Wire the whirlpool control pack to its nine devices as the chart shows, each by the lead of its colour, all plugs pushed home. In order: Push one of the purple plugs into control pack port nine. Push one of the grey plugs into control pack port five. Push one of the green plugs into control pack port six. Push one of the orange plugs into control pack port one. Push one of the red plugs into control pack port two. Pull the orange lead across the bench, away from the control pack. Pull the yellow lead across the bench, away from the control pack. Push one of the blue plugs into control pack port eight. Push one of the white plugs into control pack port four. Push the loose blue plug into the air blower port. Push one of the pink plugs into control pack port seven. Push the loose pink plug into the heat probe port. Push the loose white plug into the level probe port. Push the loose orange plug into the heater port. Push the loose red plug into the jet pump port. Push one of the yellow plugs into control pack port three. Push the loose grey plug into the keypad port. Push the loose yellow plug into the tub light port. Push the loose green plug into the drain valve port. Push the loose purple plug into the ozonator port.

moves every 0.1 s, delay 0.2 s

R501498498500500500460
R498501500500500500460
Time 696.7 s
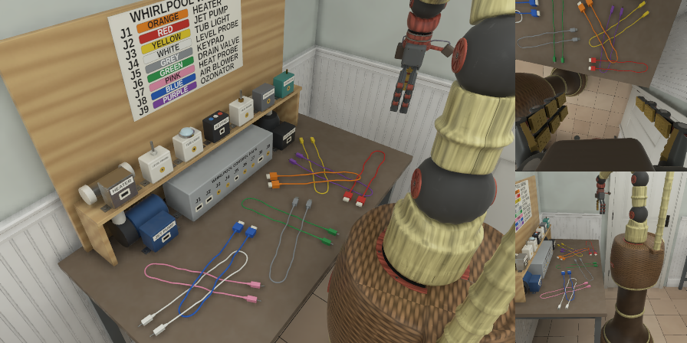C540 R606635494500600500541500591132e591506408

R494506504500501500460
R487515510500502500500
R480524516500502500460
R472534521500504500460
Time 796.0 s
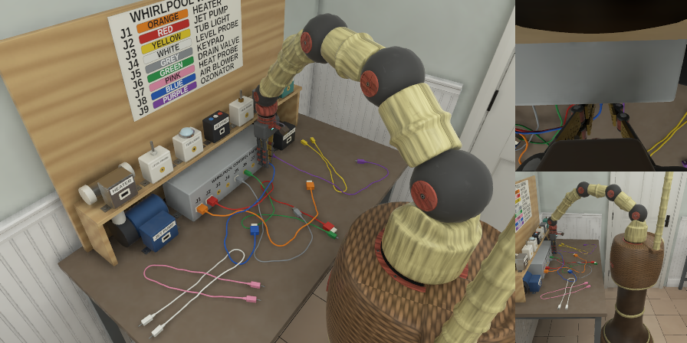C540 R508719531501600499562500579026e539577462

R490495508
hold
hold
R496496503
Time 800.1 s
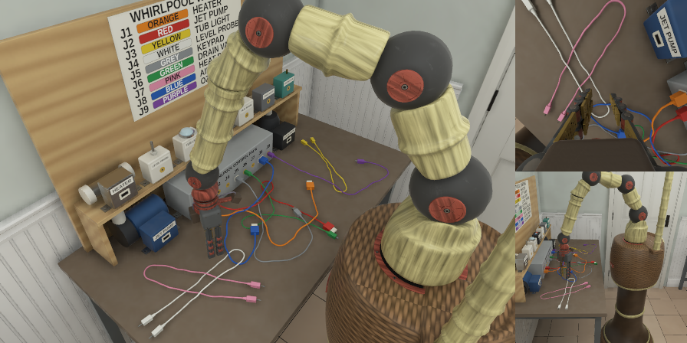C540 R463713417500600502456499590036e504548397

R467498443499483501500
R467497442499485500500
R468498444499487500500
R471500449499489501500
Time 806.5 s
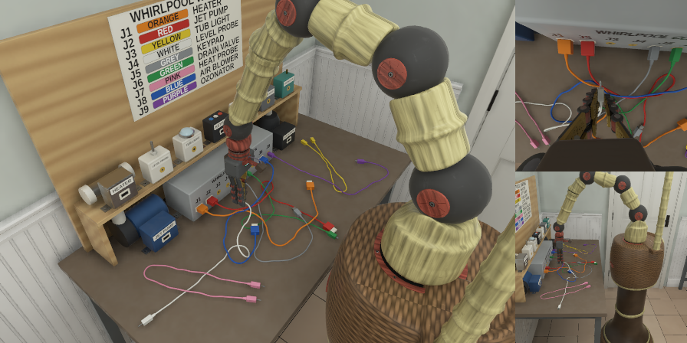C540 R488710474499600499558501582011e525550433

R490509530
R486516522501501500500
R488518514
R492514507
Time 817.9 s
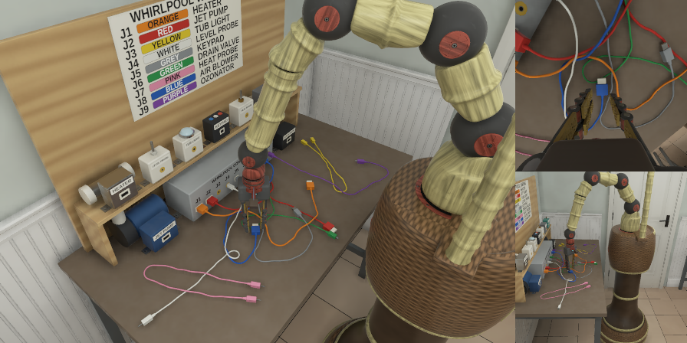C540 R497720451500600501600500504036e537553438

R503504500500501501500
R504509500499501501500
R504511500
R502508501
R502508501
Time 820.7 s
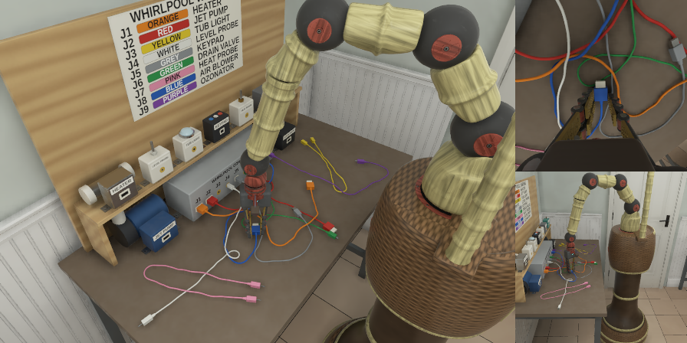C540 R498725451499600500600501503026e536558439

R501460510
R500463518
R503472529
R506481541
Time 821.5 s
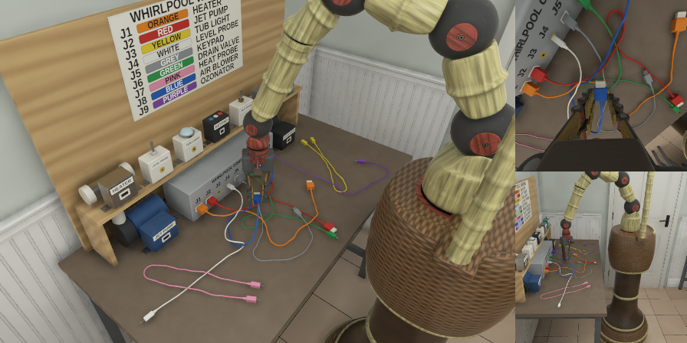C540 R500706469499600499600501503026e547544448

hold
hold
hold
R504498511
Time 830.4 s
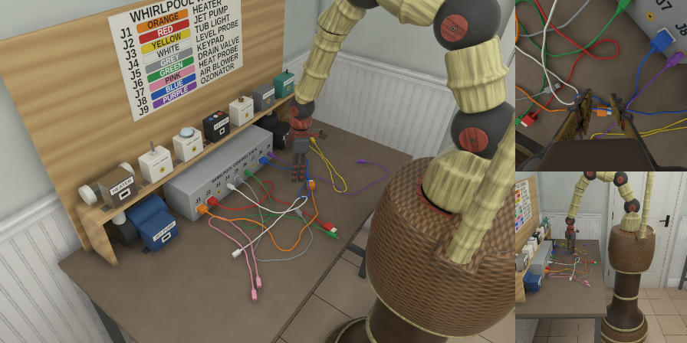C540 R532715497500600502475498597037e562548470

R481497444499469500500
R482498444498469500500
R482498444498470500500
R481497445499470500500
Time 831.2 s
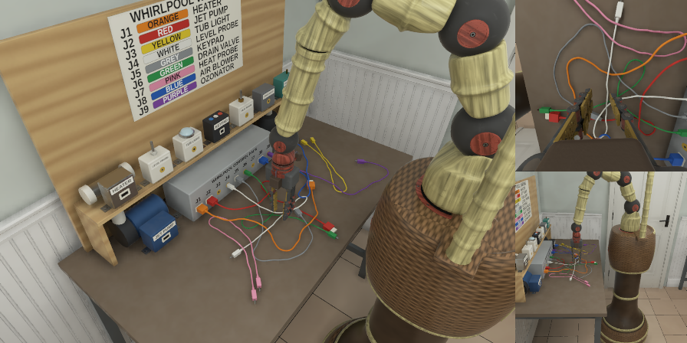C540 R515714451500600502410500544037e548545441

R480497442499474500500
R480497441499475500500
R480498440499477500500
R481499444499481500500
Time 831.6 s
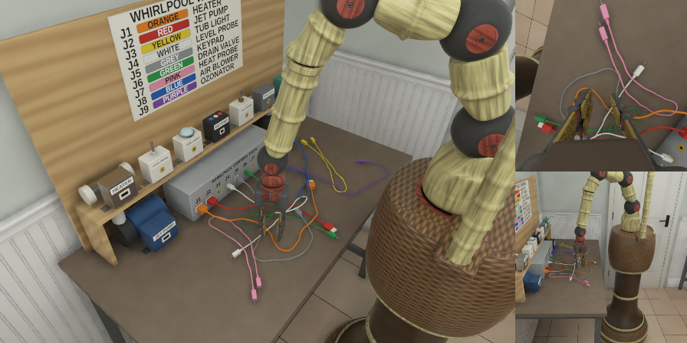C540 R508714431500600501401500513037e543545424

R483501450499485500500
R486506460498489501500
R490512471498493500500
R495514485
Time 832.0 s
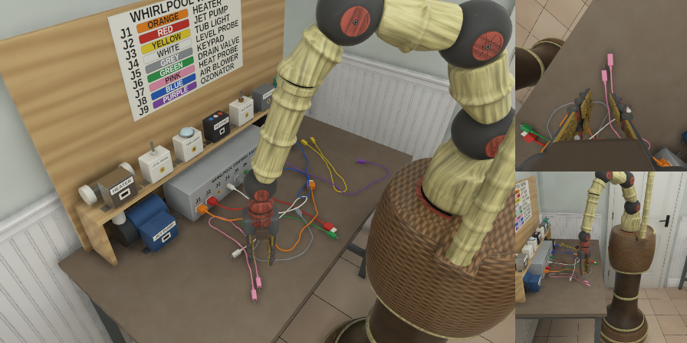C540 R500715410500600501401500489037e539547410

R498512494
R500507499499500501500
hold
hold
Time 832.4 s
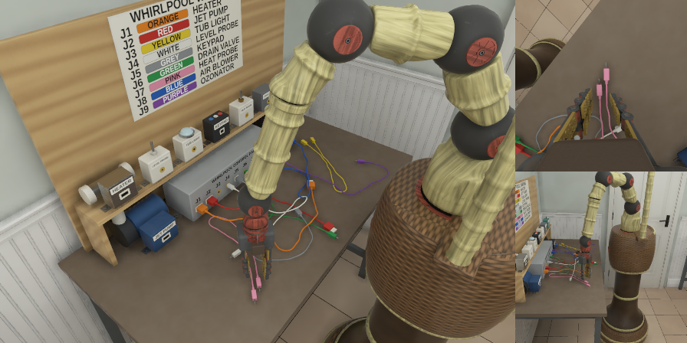C540 R499721406501600500401501486037e536552408

hold
hold
hold
R501498502
hold
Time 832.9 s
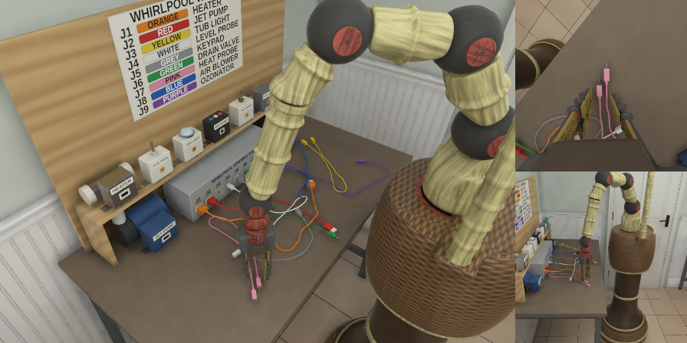C540 R499720406500600500401500486037e536552408

R501498502
hold
hold
hold
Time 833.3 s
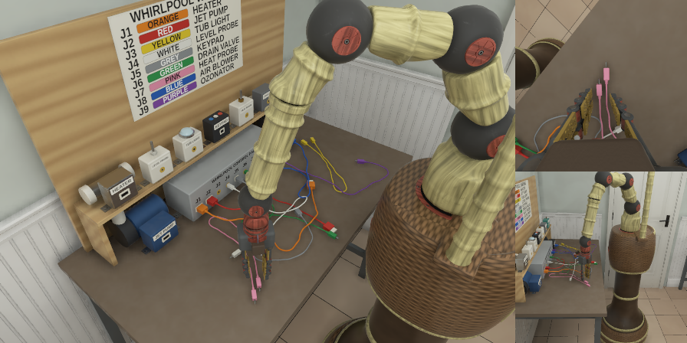C540 R499720406500600500401500486037e536552408

R503502501500500500486
R504506501
R504505502500501500500
R502501502
R502503501
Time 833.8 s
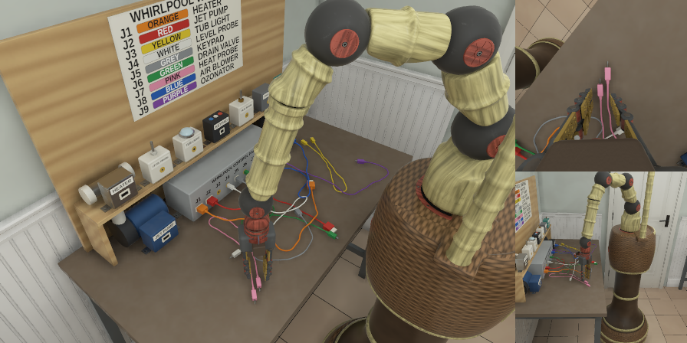C540 R499723407500600500401500487027e535554409

R503508500
R502511500
R501509500
R501505500500500501500
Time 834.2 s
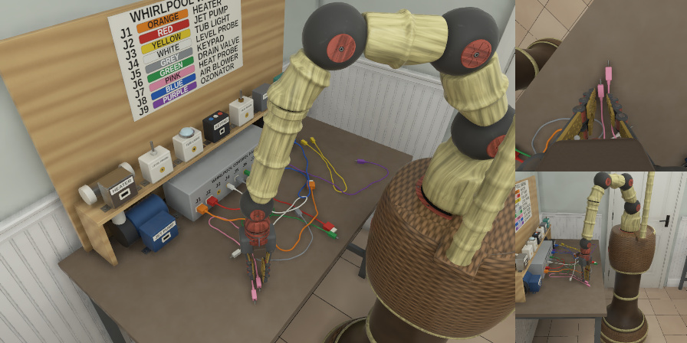C540 R500726407500600500401501487023e534557409

R502503500
hold
hold
hold
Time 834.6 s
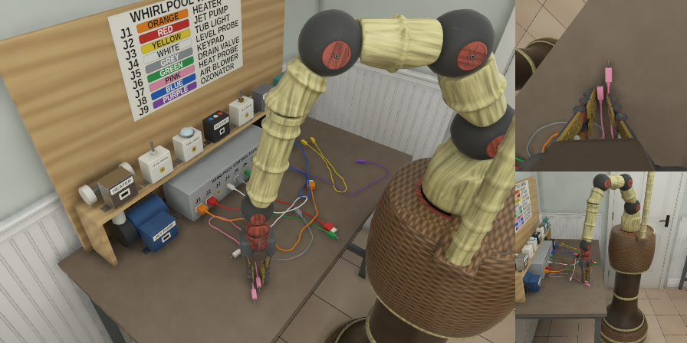C540 R500728407500600500401500487023e533558408

hold
R501499500500500500477
hold
hold
hold
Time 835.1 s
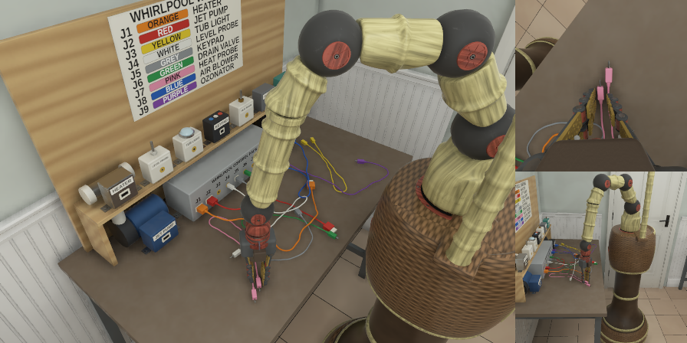C540 R499728407500600500401500487023e533558408

hold
hold
hold
hold
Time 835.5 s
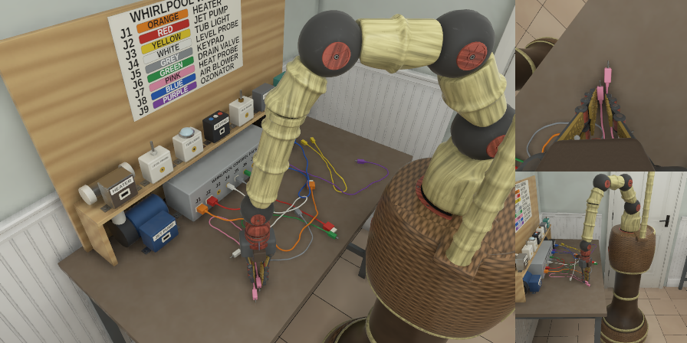C540 R499728407500600500401500487013e533558408

hold
hold
R502497501
R502490501
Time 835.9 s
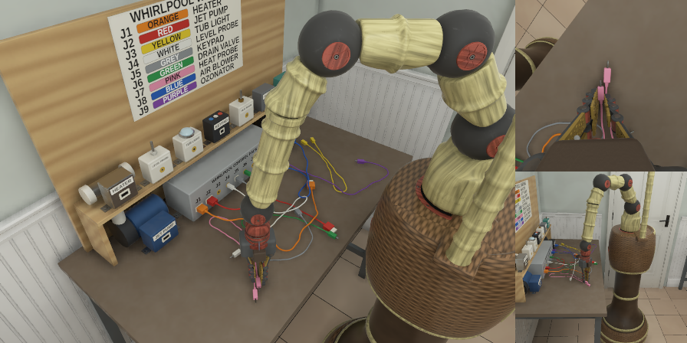C540 R499728407500600500401500487012e533558408

R501481501
R502471504500502500500
R503465510500504500500
R505469525500512500500
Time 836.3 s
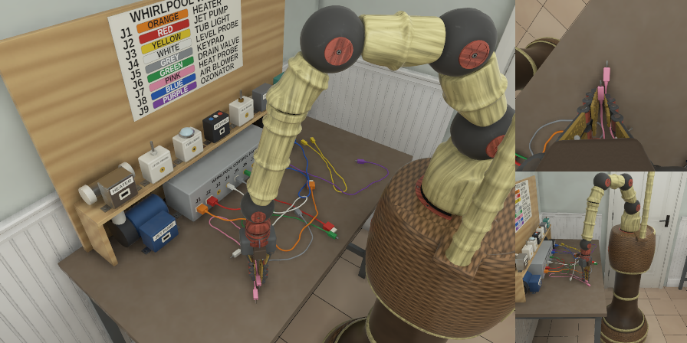C540 R499723407500600500401500487011e536553409

R506478539500519500500
R507489548500526500500
R506494546501527500500
R505497532501520499500
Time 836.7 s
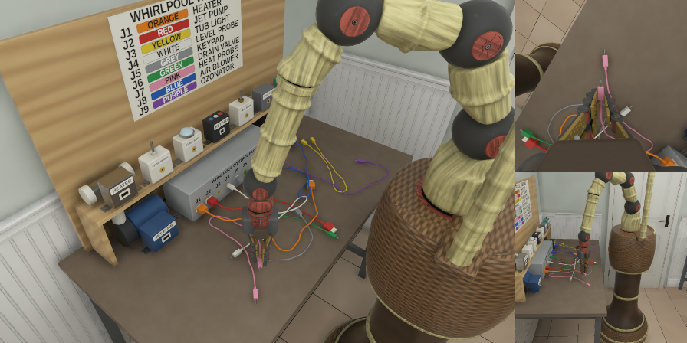C540 R501713419499600500400499507011e541545419

R503497517501511500500
hold
hold
hold
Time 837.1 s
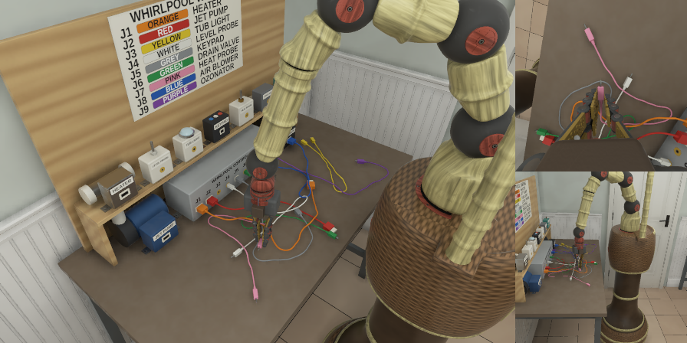C540 R503712430499600500405499532012e542545424

R501499501
hold
hold
hold
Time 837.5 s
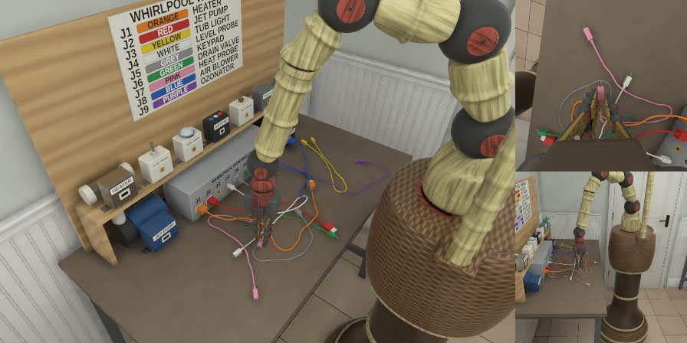C540 R503712430499600501405499532011e542545424

R503498507500505500500
R504498516500511500500
R505497526499518500500
R505497533500524500500
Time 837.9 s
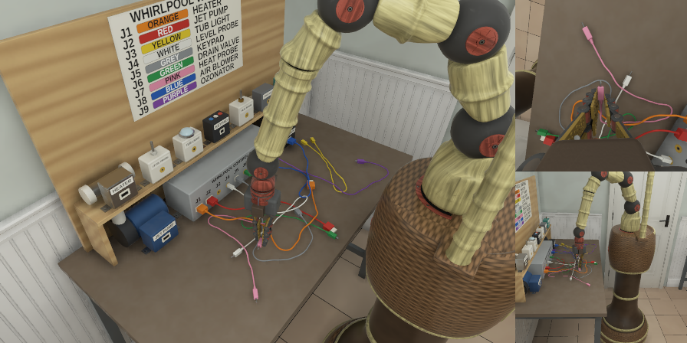C540 R503712433500600500408499538011e543545426

R506496541500531499500
R508496547501537499500
R508495550501540500500
R508496550501541500500
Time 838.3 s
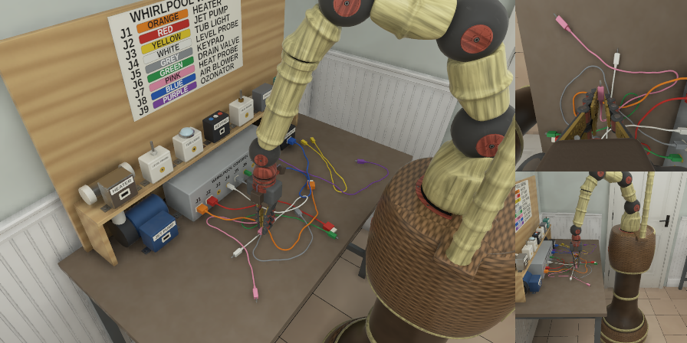C540 R505711447500600499426501568011e545545437

R508496549501541500500
R508496549501540500500
R508496550501540500500
R507495552501539500500
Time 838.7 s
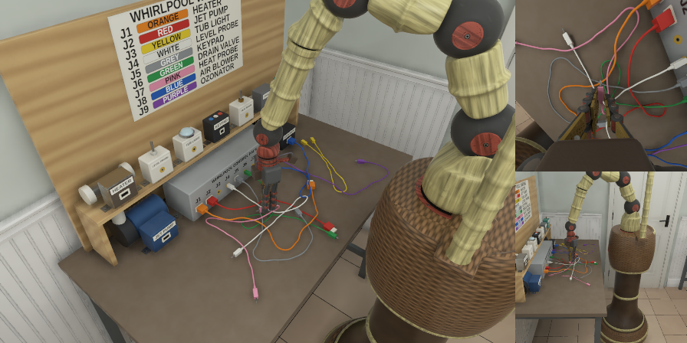C540 R508710467500600500476500597012e549545449

R508495553501538500500
R508495554501536500500
R507496554500532500500
R504496553500527500500
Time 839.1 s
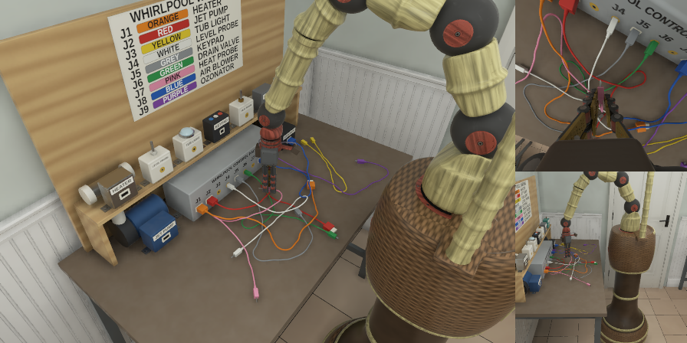C540 R511709488500600500531500595012e553547462

R499500548501519500500
R494504541501511500500
R489511531
R487518522501501500500
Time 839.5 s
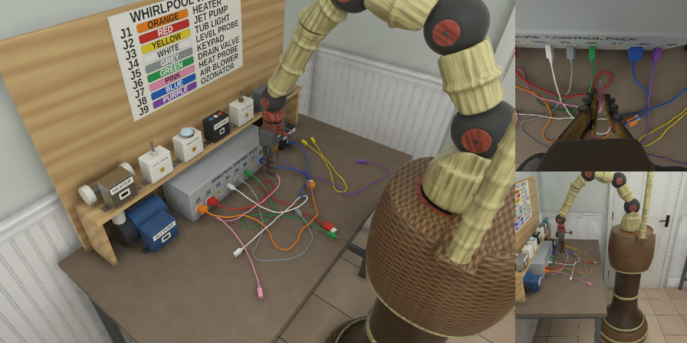C540 R511710511500600499562501579012e555552472

R489518513
R492513506
R495504503
R497499502
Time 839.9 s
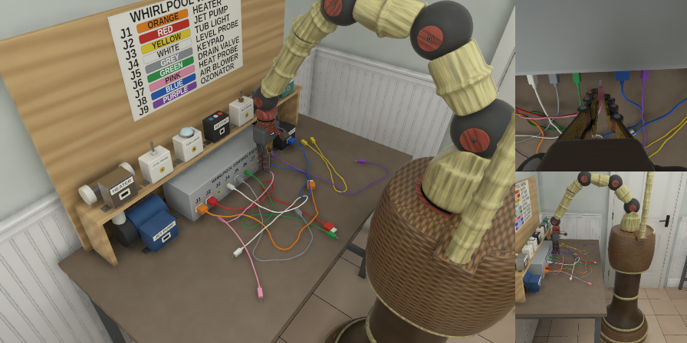C540 R507716518501600499563500578011e552561477

R498498502
R499499501
R499499501
hold
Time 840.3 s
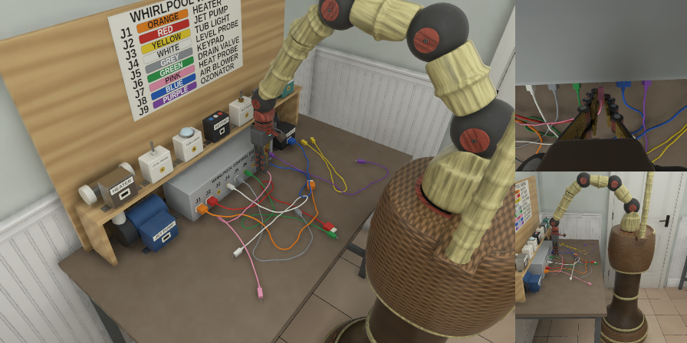C540 R505717519500600500563500578011e551562477

hold
hold
hold
hold
R502498499
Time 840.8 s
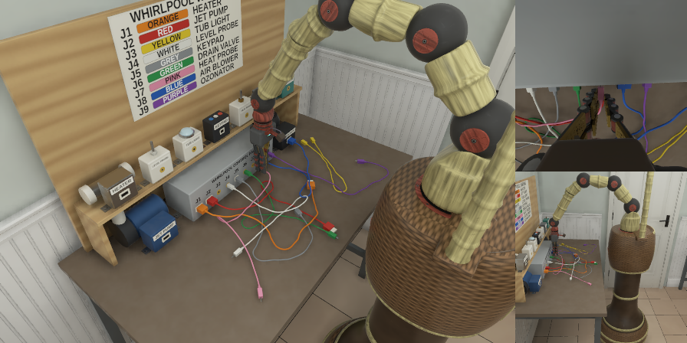C540 R505717519500600500563500578011e551562477

hold
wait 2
R500500501501499500500
R499502502501498500500
R498501502
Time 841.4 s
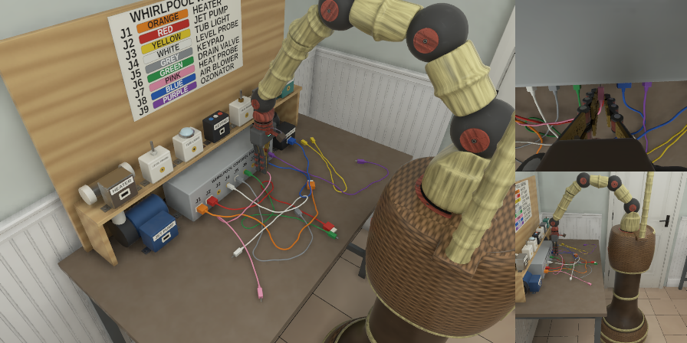C540 R505717519500600500562500578011e551562477

R497499503
R497497503
R498498502
R498498502
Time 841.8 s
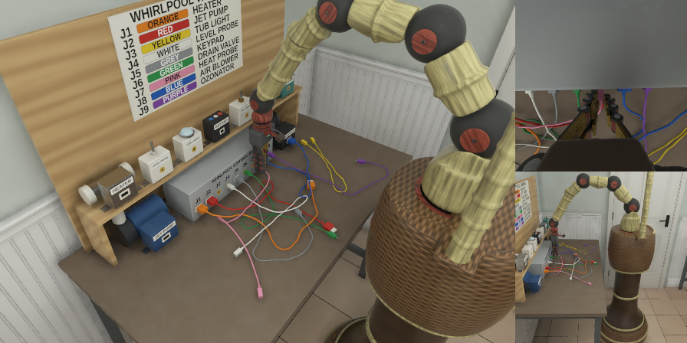C540 R503718520500600501561499579011e550563477

R498498503
R496498504
R495498505
R494497506
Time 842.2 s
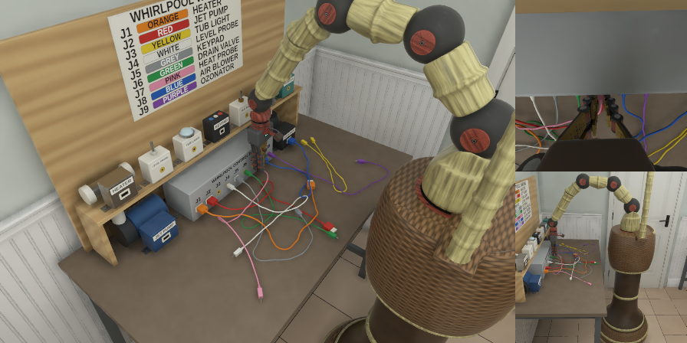C540 R502718521500600500561499579011e549564478

R493497506
R493497507
R492497508
hold
